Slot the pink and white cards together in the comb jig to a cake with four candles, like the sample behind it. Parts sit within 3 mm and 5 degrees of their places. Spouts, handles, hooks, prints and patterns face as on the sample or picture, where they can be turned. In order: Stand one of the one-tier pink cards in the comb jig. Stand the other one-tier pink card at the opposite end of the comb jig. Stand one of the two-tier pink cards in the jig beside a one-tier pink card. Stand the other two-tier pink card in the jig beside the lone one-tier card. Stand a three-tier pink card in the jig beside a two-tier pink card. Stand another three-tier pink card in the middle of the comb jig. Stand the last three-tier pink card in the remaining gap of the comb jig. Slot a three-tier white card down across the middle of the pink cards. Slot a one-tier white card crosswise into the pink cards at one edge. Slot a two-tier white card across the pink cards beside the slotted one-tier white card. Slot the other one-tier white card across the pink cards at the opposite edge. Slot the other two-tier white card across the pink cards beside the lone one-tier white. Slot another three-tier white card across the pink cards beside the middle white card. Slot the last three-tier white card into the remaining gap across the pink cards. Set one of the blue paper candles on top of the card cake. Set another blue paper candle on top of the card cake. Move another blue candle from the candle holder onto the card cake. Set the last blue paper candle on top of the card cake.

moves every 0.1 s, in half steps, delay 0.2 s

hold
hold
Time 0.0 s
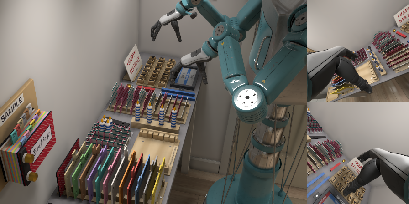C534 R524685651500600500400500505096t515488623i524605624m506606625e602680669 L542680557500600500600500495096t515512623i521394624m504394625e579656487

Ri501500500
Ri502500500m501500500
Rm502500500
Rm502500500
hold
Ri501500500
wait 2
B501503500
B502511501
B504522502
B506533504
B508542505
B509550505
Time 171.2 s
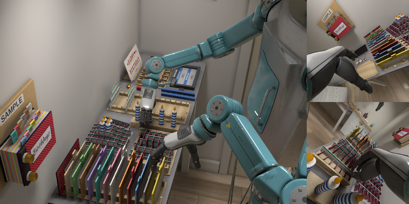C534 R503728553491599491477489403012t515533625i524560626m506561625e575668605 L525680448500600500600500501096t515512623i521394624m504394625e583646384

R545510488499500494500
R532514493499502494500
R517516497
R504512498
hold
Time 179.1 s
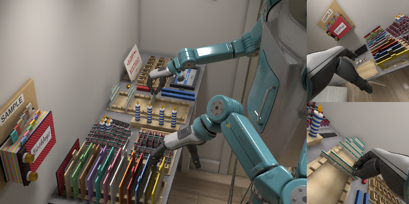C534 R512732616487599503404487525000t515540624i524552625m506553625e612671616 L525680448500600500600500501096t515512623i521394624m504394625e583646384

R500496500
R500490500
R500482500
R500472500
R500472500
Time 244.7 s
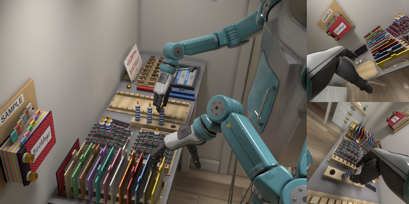C534 R519719568500600500451500413018t515524625i515570625m507543574e593664620 L525680448500600500600500501096t515512623i521394624m504394625e583646384

Rt500506500i500496500
R498500499t500505500i500496500
Rt500504500i500496500
Rt500505500i500496500
Rt500505500i500496500
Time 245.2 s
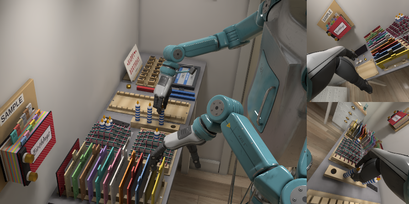C534 R519721568500600500451500413010t515530625i515566625m507543574e593664619 L525680448500600500600500501096t515512623i521394624m504394625e583646384

Rt500502499i500498499
R500496500t500505498i501494498m500500499
R500486500t501509497i502491497m500500497
R500470500t501510497i502491498
R500454500i501491498m500500497
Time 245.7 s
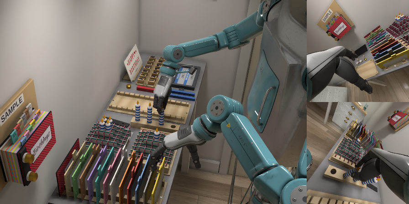C534 R519721568500600500451500413006t515533624i515563625m507544574e593664619 L525680448500600500600500501096t515512623i521394624m504394625e583646384

R502438501m500500497
R500424500m500500497
R498412496m500500497
R495402489
R490408469m500500497
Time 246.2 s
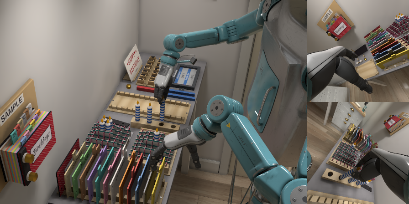C534 R519707568500600500451500413004t515534624i515563625m507544569e592660623 L525680448500600500600500501096t515512623i521394624m504394625e583646384

R482428438
R475456414m500500497
R472480401
R470496400
R472500404m500501499
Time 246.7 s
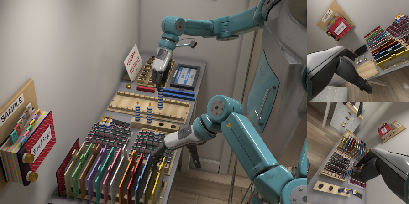C534 R516687556500600500451500413004t515534624i515563625m507544565e580658619 L525680448500600500600500501096t515512623i521394624m504394625e583646384

R476504417
R482508433
R488514455
R493518478
R497514493
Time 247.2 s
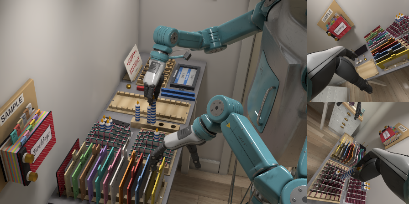C534 R509687533500600500451501413005t515534624i515563625m507545563e567662602 L525680448500600500600500501096t515512623i521394624m504394625e583646384

R500508500
hold
hold
hold
R500504500496500502500
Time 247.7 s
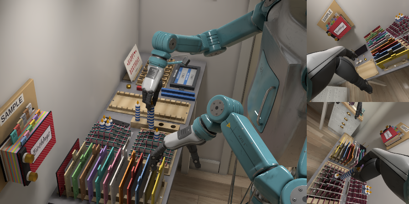C534 R508690530500600500451500413005t515534624i515563625m507545563e566663600 L525680448500600500600500501096t515512623i521394624m504394625e583646384

R500508500493500503500
R502518501
R500528503497500500500
R500536500
R500536500499500502500
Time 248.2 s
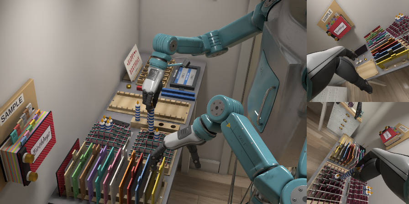C534 R508693530499600497451497413005t515534624i515563625m507545563e568665601 L525680448500600500600500501096t515512623i521394624m504394625e583646384

R500534500
R500530500
R501534498
R500544500
R500552500
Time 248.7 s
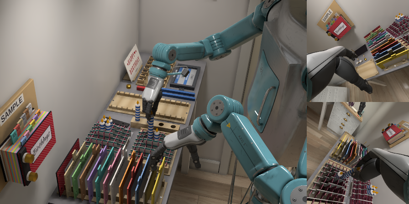C534 R508702530498600496451496413005t515534624i515563625m507545563e571667600 L525680448500600500600500501096t515512623i521394624m504394625e583646384

R500556500
R500552500
R500544500
R501532498
R500522500
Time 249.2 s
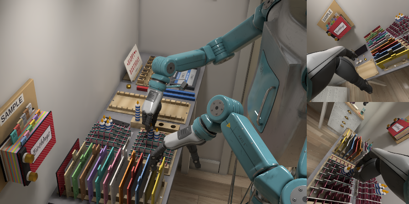C534 R508715530498600496451496413005t515534624i515563625m507545563e574671598 L525680448500600500600500501096t515512623i521394624m504394625e583646384

hold
R500504500
hold
hold
hold
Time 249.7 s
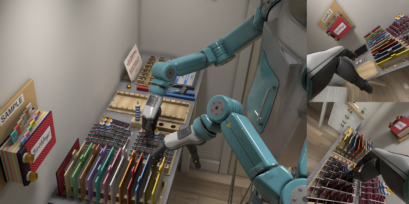C534 R508719530498600496451496413005t515534624i515563625m507545563e575672597 L525680448500600500600500501096t515512623i521394624m504394625e583646384

Rt500504499i501495499
Rt500501500i500499500
Rt500499500i500501500
Rt500498500i500502500
Rt500498500i500502500
Rt500497500i500503500
Rt500496500i500502500m500500502
Rm500499505
Rm499500506
Rt500499500
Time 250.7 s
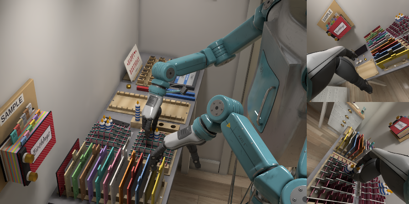C534 R508719530498600496451496413012t515529624i515567626m507545564e575672597 L525680448500600500600500501096t515512623i521394624m504394625e583646384

Rt500499500i500499500m500501504
Rm500500502
Rm500500502
Rm500500502
hold
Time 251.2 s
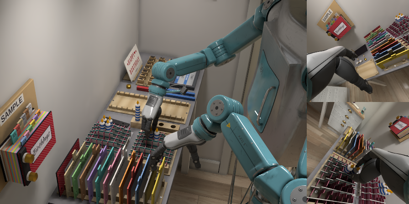C534 R508719530498600496451496413014t515527624i515567626m506545571e575672597 L525680448500600500600500501096t515512623i521394624m504394625e583646384

R500498500m500500502
R500490500
R500478500m500499501
R500462500m500499501
R499450502500502500500t501498500i500502500
